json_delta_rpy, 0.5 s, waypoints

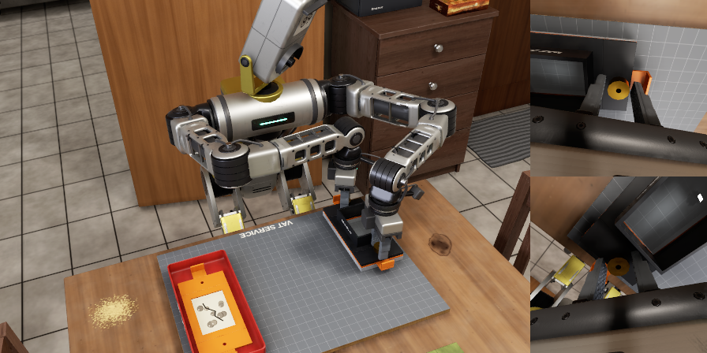R 311 120 58, 0 0 -100, 87 -49 0, 36. L 491 125 58, 0 0 -100, 99 -12 0, 36. Base. Camera 1303 -369 968, -77 22 -60, 31 95 -5

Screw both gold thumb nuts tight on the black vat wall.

{"right": {"position": {"x": 0.1, "y": 0.2, "z": -0.2}, "rotation": {"roll": 0.0, "pitch": 0.0, "yaw": -0.9}, "grip": 0.00}, "left": {"position": {"x": -0.1, "y": 0.3, "z": 0.4}, "rotation": {"roll": 0.0, "pitch": 0.0, "yaw": -1.0}, "grip": 0.00}}
